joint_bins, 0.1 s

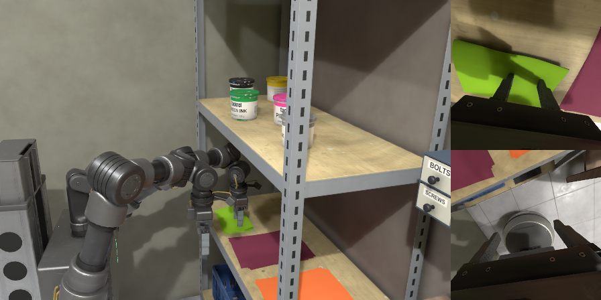R joints 165 3 -132 103 -33 65 -164, 405 -65 731, 0 0 -100, 0 -100 0, 110. L joints 129 -17 127 82 71 41 34, 585 308 585, 0 3 -100, 6 -100 -3, 49. Torso joints 181. Camera 289 -1191 1407, 15 93 -33, 99 -16 0

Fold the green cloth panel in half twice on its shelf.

128 128 128 128 128 128 128 255 127 127 127 128 127 128 127 157 128
